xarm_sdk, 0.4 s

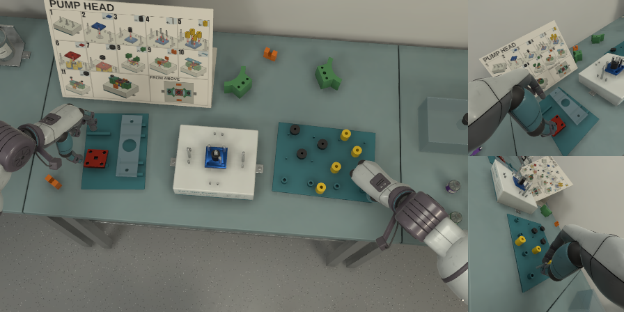R 659 -288 86, 27 -9 -96, 71 69 13, 0, tips 21 47 153, 25 69 155, 9 54 80. L 683 412 160, -5 -20 -98, -97 24 0, 43, tips 21 -15 153, 21 -101 154, 8 -55 93. Base. Camera 250 21 1437, 32 2 -95, 8 -100 1
right.set_servo_cartesian([659.3, -287.6, 86.5, 172.3, 14.5, 132.5])
right.set_gripper_position(0)
right.move_thumb(20.9, 46.6, 152.9)
right.move_index(24.6, 68.8, 154.9)
right.move_middle(8.9, 54.3, 79.8)
left.set_servo_cartesian([682.9, 412.2, 160.2, -179.8, -11.9, -103.9])
left.set_gripper_position(306)
left.move_thumb(21.3, -14.6, 153.2)
left.move_index(21.3, -101.0, 154.4)
left.move_middle(8.4, -54.7, 93.0)
base.move(0.0, 0.0, 0.0)

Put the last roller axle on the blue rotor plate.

right.set_servo_cartesian([664.7, -186.5, 120.6, 172.3, 14.5, 133.0])
right.move_thumb(23.3, 59.4, 149.0)
right.move_index(27.5, 55.5, 150.2)
right.move_middle(8.9, 56.3, 78.1)
left.set_servo_cartesian([683.4, 412.6, 159.8, -179.9, -11.9, -103.9])
left.set_gripper_position(308)
left.move_thumb(21.3, -14.2, 153.2)
left.move_index(21.3, -100.7, 154.4)
left.move_middle(8.5, -54.7, 93.1)
base.move(0.0, 0.1, 0.0)
